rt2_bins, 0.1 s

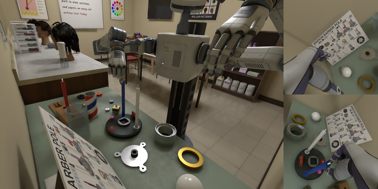R 499 -48 220, 2 2 -100, 64 77 3, 0, tips 14 36 124, 16 57 125, 6 45 69, -10 42 61, -22 41 55. L 521 359 383, 0 0 -100, -98 20 0, 96, tips 15 12 123, 21 -106 124, 4 -106 125, -13 -107 122, -28 -104 102. Base. Camera 932 447 470, -69 -58 -44, -66 75 5

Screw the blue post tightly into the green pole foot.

0 128 128 128 128 128 128 232 126 128 128 129 128 128 128 128 128 128 128 128 128 128 128 128 128 128 128 128 128 0 128 128 128 128 128 128 128 128 128 128 128 128 128 128 128 128 128 128
